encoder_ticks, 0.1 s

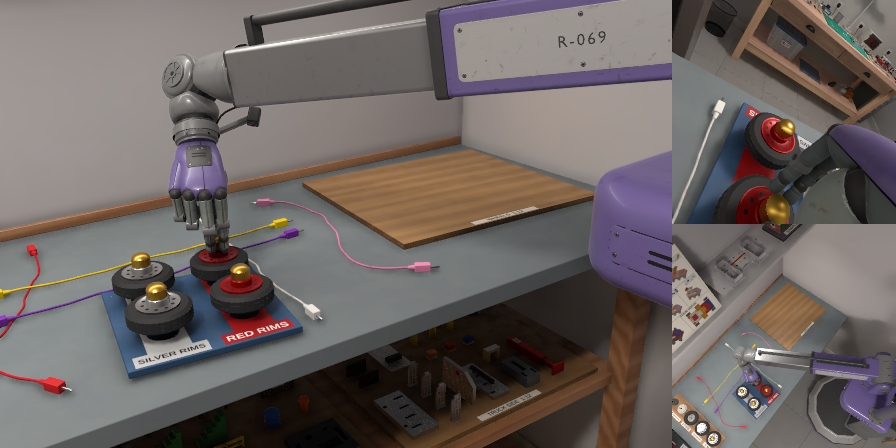R joints -24 82 275 28 -106 -130, 627 340 80, 1 1 -100, -91 41 0, 23, tips 15 28 122, 24 66 123, 6 66 123, -9 31 78, -18 32 70. Torso joints 714. Base. Camera -196 693 447, 77 -52 -37, -57 -82 -3
1773,2976,275,2366,845,566,23,15,28,122,24,66,123,6,66,123,-9,31,78,-18,32,70,714,0,0,2048

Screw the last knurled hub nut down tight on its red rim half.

1764,2977,285,2340,810,515,20,15,29,122,24,64,123,6,65,123,-9,31,78,-18,32,70,714,0,0,2048
